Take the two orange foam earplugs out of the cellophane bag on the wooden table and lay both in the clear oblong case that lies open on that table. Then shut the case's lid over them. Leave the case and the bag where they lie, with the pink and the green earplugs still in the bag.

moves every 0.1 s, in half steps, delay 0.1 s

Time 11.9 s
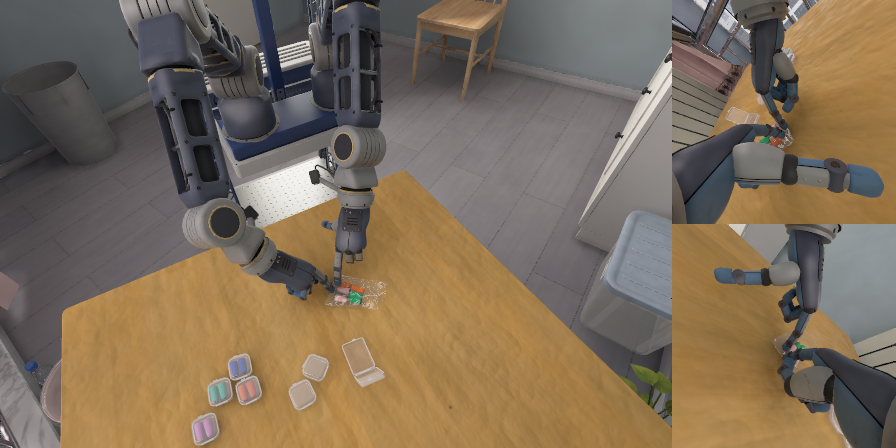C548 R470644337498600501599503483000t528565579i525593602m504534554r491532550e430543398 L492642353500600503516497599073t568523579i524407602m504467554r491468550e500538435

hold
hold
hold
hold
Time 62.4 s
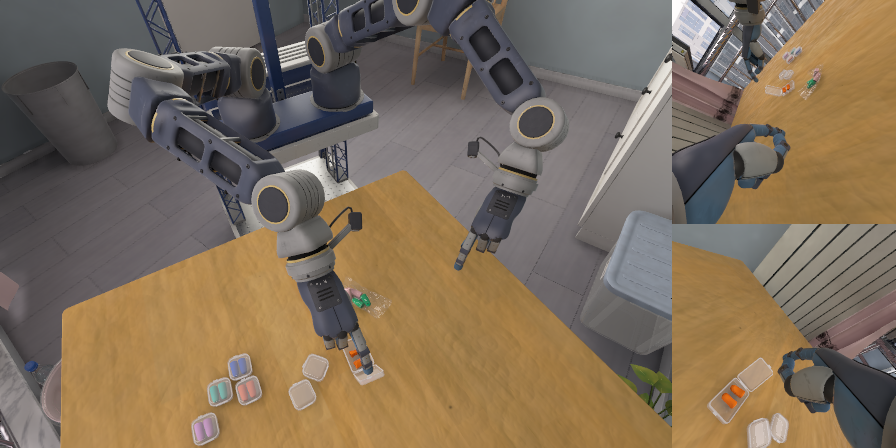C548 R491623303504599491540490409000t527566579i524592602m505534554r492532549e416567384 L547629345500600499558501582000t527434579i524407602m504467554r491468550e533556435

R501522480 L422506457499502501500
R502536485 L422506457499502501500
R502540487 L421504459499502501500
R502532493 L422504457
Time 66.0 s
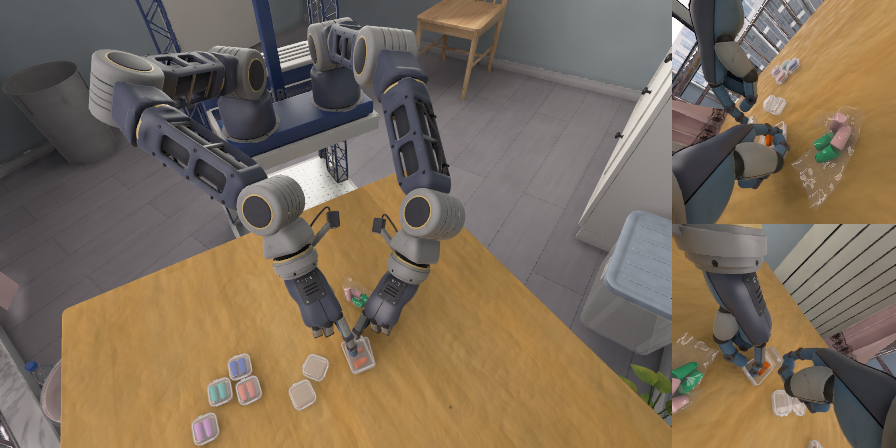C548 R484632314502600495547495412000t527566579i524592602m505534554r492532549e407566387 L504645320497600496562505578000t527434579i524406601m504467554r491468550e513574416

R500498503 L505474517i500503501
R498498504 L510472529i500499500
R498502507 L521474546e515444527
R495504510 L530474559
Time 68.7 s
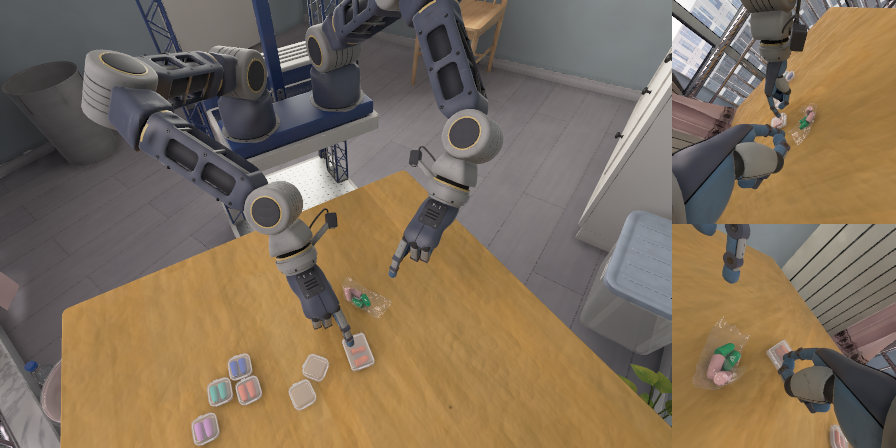C548 R483641320503600495547494412000t527566579i524593602m505534554r492532549e404567387 L522629343498600497562504578000t527434579i524408602m504467554r491468550e524549435

R500472503
R497464503
R490462504i500501500
R478460509
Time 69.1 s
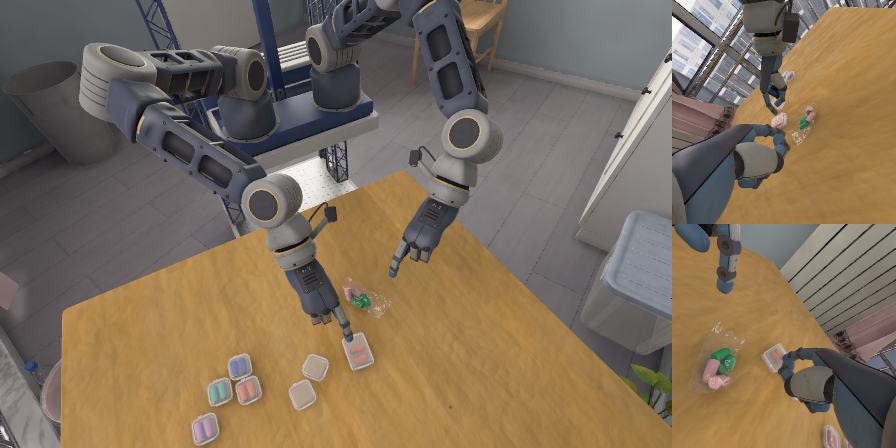C548 R483636321502600495547495412000t527566579i524591602m505534554r492532549e404564388 L522629343498600497562504578000t527434579i524408602m504467554r491468550e524549435

R466456513
R454450515e459472530
R448446518e454474532
R453452517
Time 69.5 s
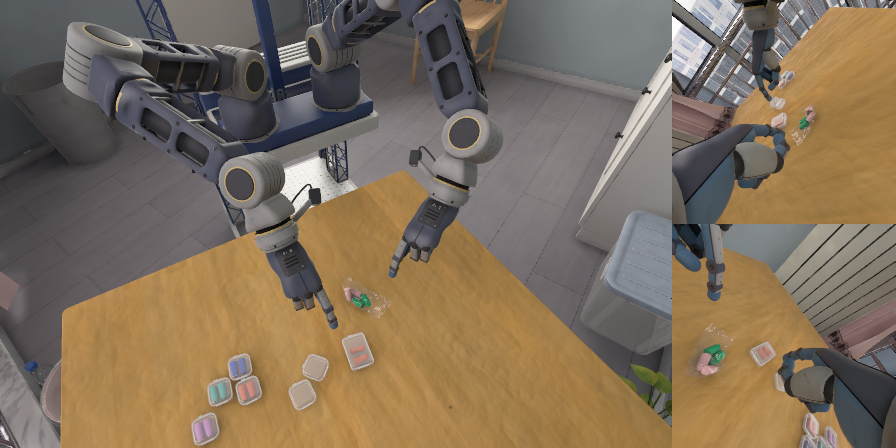C548 R477629322502600495547495412000t527566579i524592602m505534554r492532549e398558394 L522629343498600497562504578000t527434579i524408602m504467554r491468550e524549435

R461462514
R478478509
hold
hold
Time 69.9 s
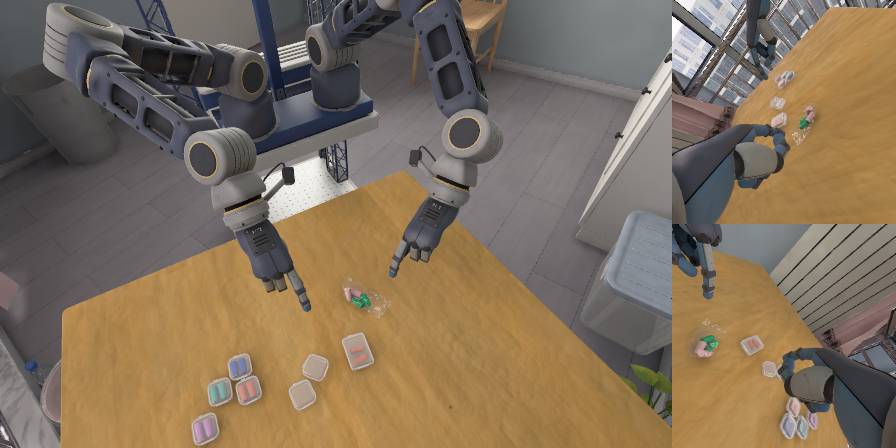C548 R468619325503600495547495412000t527566579i524592602m505534554r492532549e391554399 L522629343498600497562504578000t527434579i524408602m504467554r491468550e524549434

L500498503
hold
Rt500494507i499499501m500499504r500500501
Rt498477519i497499501m500499518r500497512
Rt492448526i495497502m499522544r499508538
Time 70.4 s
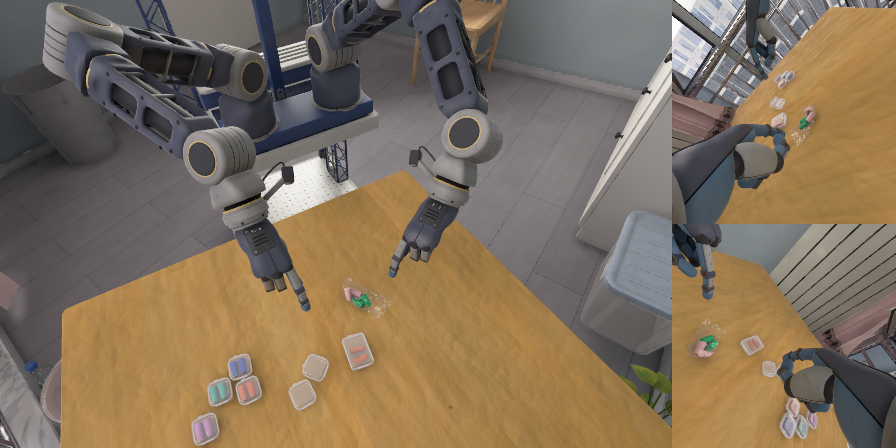C548 R468619325502600495547495412000t527562584i524592602m505533557r492531550e391554399 L522629343498600497562504578000t527434579i524408602m504467554r491468550e524549435

Rt489439518i495497502m499550545r498540550
Rt488448504m499549528r498554538
Rt492469497m500531507r499548513
Rm500516500r500523500
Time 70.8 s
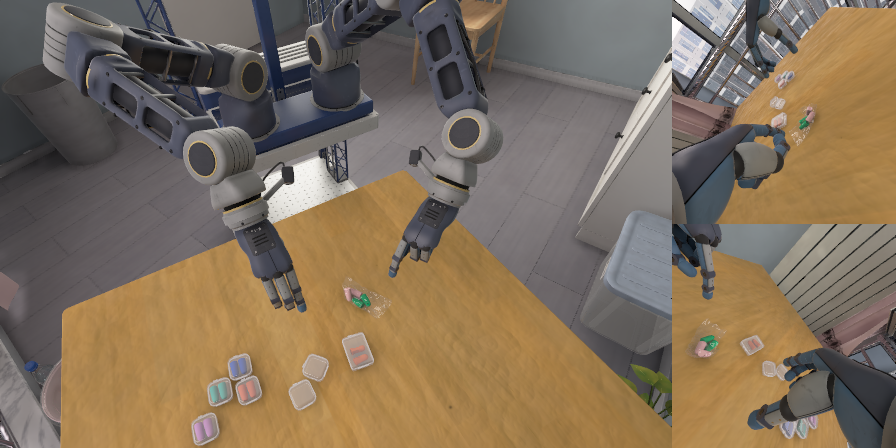C548 R468619325502600495547495412065t517504607i519590604m504573605r490564603e391554399 L522629343498600497562504578000t527434579i524408602m504467554r491468550e524549435

Rr500511498
hold
Lt500506507m500501503r500501500
Rm500501500 Lt498522519i497501501m500499521r500503511
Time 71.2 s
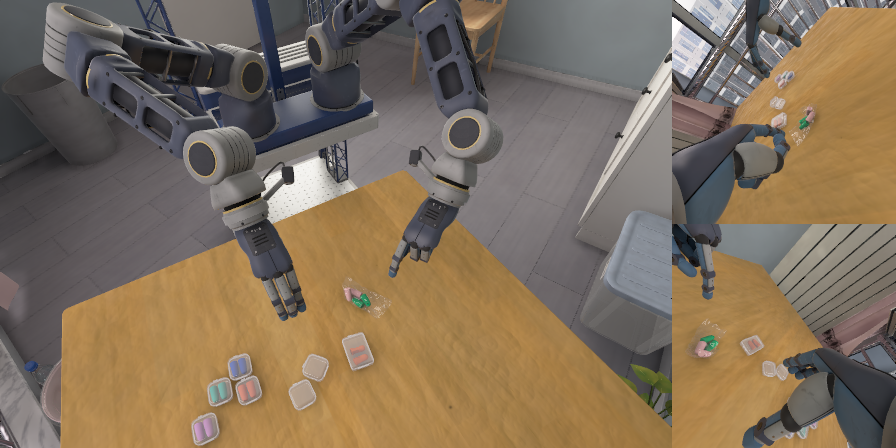C548 R468619325502600495547495412081t513490603i518589604m504589605r490589602e391554399 L522629343498600497562504578000t527434579i524408602m504467554r491468550e524549435

Lt492553527i495503502m500478544r499492538
Lt488559519i495504502m499450545r498460551
Lt489548505i497503501m499452527r498446538
Lt493527497m499471507r499451513
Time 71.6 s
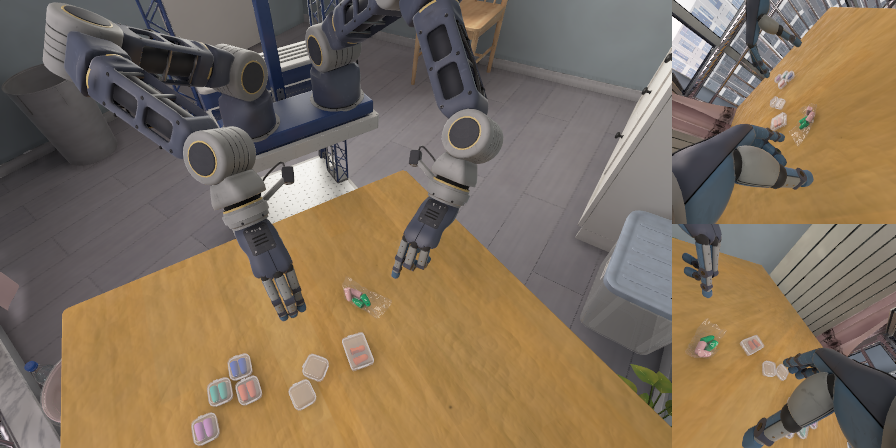C548 R468619325502600495547495412081t513490603i518589604m504590605r490590602e391554399 L522629343498600497562504578053t518488608i519411604m504435604r490448599e524549435

Lt496516496m500485499
Lm500490499r500489498
hold
hold
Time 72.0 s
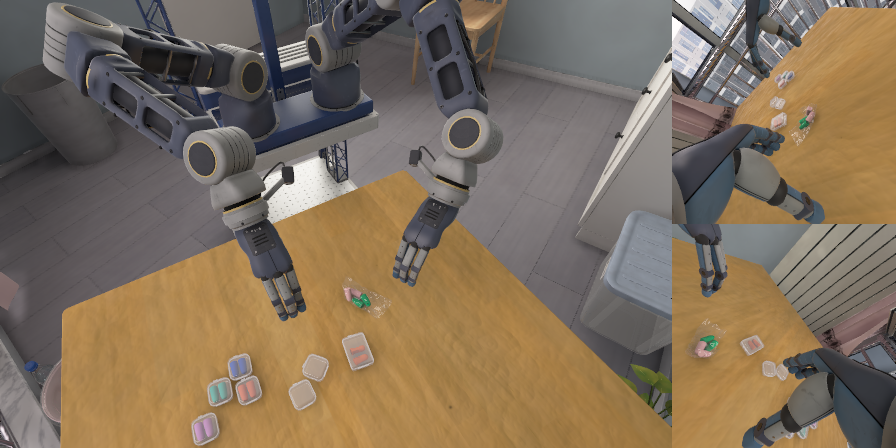C548 R468619325502600495547495412081t513490603i518589604m504590605r490590602e391554399 L522629343498600497562504578081t513509604i518411604m503412605r489411602e524549435

hold
hold
hold
hold
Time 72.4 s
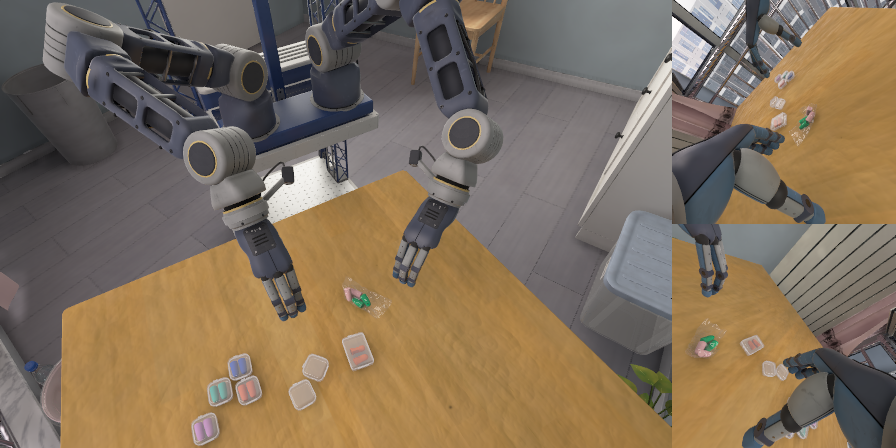C548 R468619325502600495547495412081t513490603i518589604m504590605r490590602e391554399 L522629343498600497562504578081t513510603i518411604m503410605r489410602e524549435

hold
hold
hold
hold
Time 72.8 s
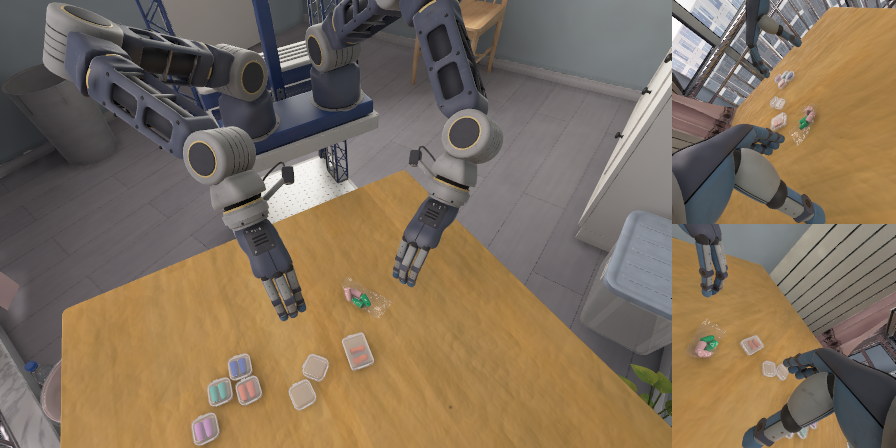C548 R468619325502600495547495412081t513490603i518589604m504590605r490590602e391554399 L522629343498600497562504578081t513510603i518411604m503410605r489410602e524549435

done
